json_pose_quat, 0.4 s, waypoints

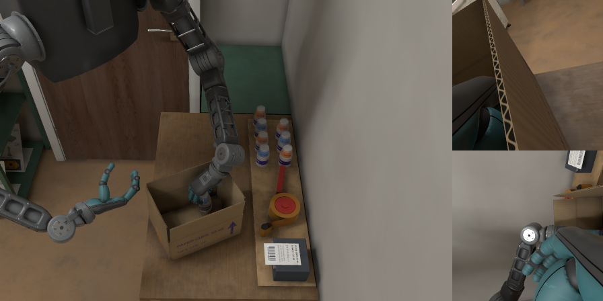R 299 -134 384, -41 79 45, 65 60 -46, 53, tips 15 13 124, 21 81 126, 4 81 125, -12 81 122. L 370 115 93, -5 14 -99, 31 94 12, 34, tips 15 -21 124, 22 -69 125, 4 -72 126, -12 -65 121. Base. Camera 1010 -547 1398, -42 50 -76, 74 68 5
{"right": {"position": [0.299, -0.134, 0.384], "rotation": [0.819, -0.384, -0.359, -0.229], "gripper": 0.053, "thumb": [0.015, 0.013, 0.124], "index": [0.021, 0.081, 0.126], "middle": [0.004, 0.081, 0.125], "ring": [-0.012, 0.081, 0.122]}, "left": {"position": [0.370, 0.115, 0.093], "rotation": [0.034, -0.155, -0.985, -0.066], "gripper": 0.034, "thumb": [0.015, -0.021, 0.124], "index": [0.022, -0.069, 0.125], "middle": [0.004, -0.072, 0.126], "ring": [-0.012, -0.065, 0.121]}, "base": [0.000, 0.000, 0.000]}

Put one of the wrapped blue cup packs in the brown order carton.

{"right": {"index": [0.021, 0.080, 0.125], "middle": [0.004, 0.080, 0.125], "ring": [-0.012, 0.082, 0.122]}, "left": {"position": [0.370, 0.115, 0.090], "rotation": [0.033, -0.155, -0.985, -0.066], "gripper": 0.039, "thumb": [0.015, -0.018, 0.124], "index": [0.021, -0.073, 0.125], "middle": [0.004, -0.076, 0.125], "ring": [-0.012, -0.069, 0.122]}}
